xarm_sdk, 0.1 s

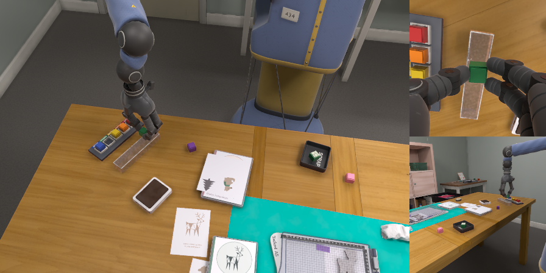R 737 -415 90, -2 1 -100, 26 97 0, 19, tips 0 -21 176, 15 20 178, -15 20 178. Camera 1414 15 1035, -59 -19 -78, -31 95 1
arm.set_servo_cartesian([737.1, -415.1, 90.2, 179.9, -0.9, 165.1])
arm.set_gripper_position(105)
arm.move_thumb(0.0, -21.0, 176.3)
arm.move_index(15.2, 20.4, 177.8)
arm.move_middle(-15.2, 20.3, 178.1)

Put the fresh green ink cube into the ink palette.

arm.set_servo_cartesian([752.6, -469.4, 90.3, 180.4, -0.1, 163.1])
arm.set_gripper_position(24)
arm.move_thumb(0.0, -5.6, 170.7)
arm.move_index(15.2, 9.6, 174.2)
arm.move_middle(-15.2, 8.3, 174.2)
